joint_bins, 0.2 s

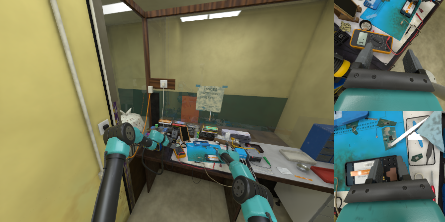R joints -8 84 34 -13 17 169, 979 -77 37, 71 27 -65, 36 -93 1, 36. L joints 20 47 88 -115 -37 -126, 797 329 165, 55 -61 -57, -75 -67 -1, 76. Camera 54 39 780, 84 39 -37, 42 -91 0

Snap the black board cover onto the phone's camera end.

128 130 125 132 129 123 82 128 128 128 128 128 128 206
